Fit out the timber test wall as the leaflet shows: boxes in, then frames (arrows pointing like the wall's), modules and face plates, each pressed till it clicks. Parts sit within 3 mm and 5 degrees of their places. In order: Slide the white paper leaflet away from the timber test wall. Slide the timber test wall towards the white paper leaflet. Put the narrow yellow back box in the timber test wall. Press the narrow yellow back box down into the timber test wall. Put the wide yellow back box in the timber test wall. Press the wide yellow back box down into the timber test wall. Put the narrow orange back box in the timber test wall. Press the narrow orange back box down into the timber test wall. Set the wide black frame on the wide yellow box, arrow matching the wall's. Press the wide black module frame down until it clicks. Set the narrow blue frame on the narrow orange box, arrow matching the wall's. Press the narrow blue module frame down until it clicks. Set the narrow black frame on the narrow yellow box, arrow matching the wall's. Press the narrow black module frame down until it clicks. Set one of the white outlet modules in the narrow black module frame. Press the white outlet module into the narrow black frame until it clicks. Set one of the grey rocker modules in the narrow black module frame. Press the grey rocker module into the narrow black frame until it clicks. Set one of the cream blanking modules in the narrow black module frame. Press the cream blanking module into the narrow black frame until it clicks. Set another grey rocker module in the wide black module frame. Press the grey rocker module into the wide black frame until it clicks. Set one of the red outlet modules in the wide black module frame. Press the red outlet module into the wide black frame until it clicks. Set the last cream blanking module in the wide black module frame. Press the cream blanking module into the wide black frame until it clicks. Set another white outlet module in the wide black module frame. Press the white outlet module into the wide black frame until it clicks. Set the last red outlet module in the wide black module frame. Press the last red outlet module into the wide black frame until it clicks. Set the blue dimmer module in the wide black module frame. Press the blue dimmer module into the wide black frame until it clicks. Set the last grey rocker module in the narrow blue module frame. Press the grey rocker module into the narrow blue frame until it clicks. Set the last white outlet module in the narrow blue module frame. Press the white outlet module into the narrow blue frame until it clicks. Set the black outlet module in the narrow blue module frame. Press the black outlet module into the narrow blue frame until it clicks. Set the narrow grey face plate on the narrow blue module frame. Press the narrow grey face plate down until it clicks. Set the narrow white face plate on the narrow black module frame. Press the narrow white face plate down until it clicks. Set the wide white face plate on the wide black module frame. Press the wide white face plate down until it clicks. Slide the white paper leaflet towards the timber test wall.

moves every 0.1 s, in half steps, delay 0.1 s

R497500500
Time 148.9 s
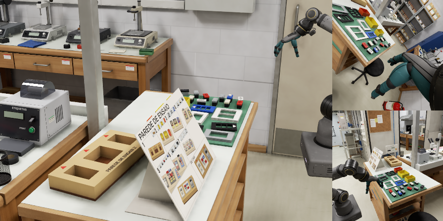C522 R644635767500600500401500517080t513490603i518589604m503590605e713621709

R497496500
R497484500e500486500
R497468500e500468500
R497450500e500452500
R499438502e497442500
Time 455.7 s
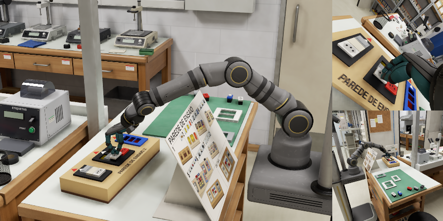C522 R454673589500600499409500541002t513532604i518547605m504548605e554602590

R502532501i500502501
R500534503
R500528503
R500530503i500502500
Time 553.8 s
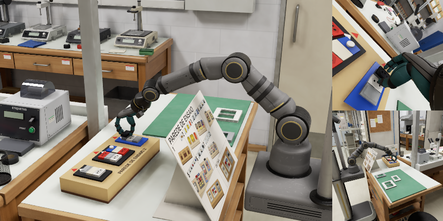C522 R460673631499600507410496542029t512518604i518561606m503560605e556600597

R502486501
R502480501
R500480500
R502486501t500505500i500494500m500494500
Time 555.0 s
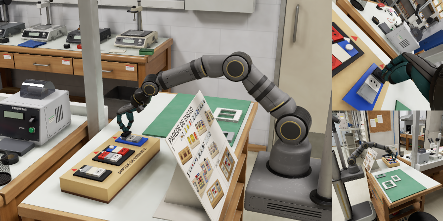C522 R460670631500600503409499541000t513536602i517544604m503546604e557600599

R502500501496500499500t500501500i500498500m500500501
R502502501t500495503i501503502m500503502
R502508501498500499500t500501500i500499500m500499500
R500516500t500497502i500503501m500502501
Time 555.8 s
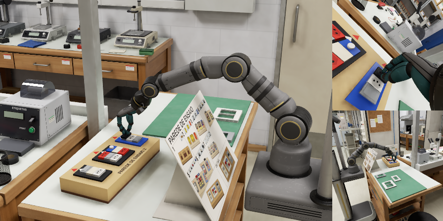C522 R460673630500600500409500541002t513532605i517546605m503546604e556601600

R500532503m500502501
R500534503
R502528501i500502500
R502528501t500498500
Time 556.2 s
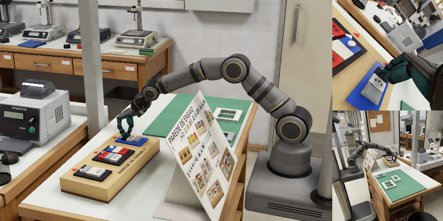C522 R460675631500600501409499541002t513532604i517547605m503548605e555602600

hold
Rt500497501i501502501
Rt501503500i500499500m500499500
Rt502513495i500492497m500496498
Rt503521491i499487494m500493497
R499524502t503521490i499487494
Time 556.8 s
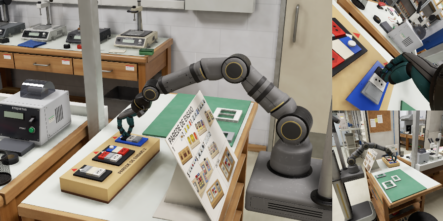C522 R461675630500600500409500541000t512535602i518542603m503544603e555602600

R496504505t502513495i499495498m500498499
R498482509t501500500i500503501m500505502
R512468520t501486502i500514502m500514502
R532460534t501479502i501520502m500518502
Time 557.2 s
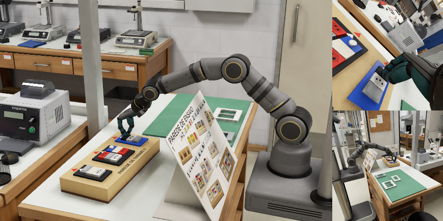C522 R461674631501600500409501541001t512534602i517547604m503548604e556601600

R566472559499498502500m500516501
R591490582t500489501
R613506602500496500500m500504500
R622512610
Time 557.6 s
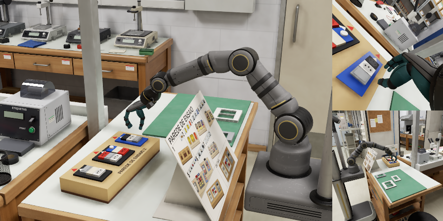C522 R471670640500600500409500541034t513516604i518563605m503563605e562597603

R627516614500496500500
R627518614498496499500
R628520615498496499500e588504567
R627520614498496499500
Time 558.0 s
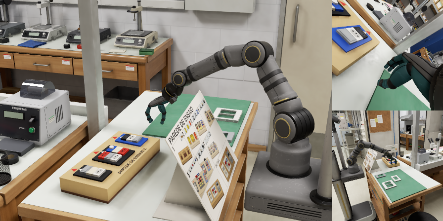C522 R494673660500600500408500538035t513515605i518563605m503564605e579593615

R628520615500496500500
R628518615500494500500
R628518615
R627518617500496500500
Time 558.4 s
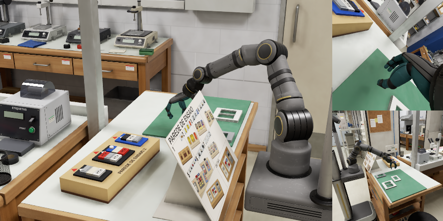C522 R514676678500600500407500536035t513515605i518563605m503564605e593597624

R625518615500496500500
R625518615
R627520614501496498500
R623518611
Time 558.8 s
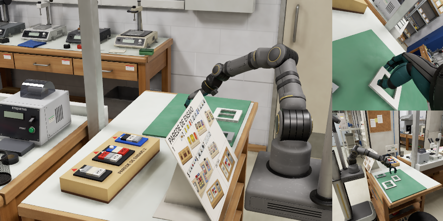C522 R535679697500600500406500534035t513515605i518563605m503564605e603604632

R612518600501496498500
R594516584
R569514561
R547510541
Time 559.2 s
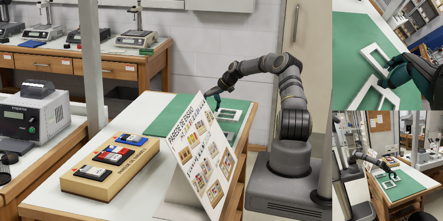C522 R550682710500600500405500532035t513515605i518563605m503564605e608612636

R527508524
R514506514
R506502508
hold
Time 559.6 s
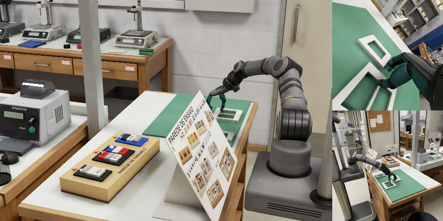C522 R556683715500600500405500532035t513515605i518563605m503564605e609617638

R500500500
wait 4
R497500497
hold
hold
hold
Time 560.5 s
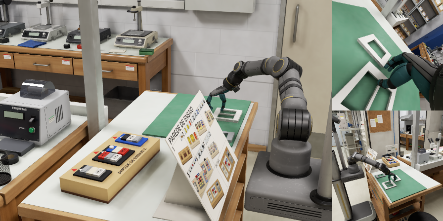C522 R556683714501600500405500532035t513515605i518563605m503564605e609617638

hold
R498506499499500502500
R498514499
R499524502
R499528502
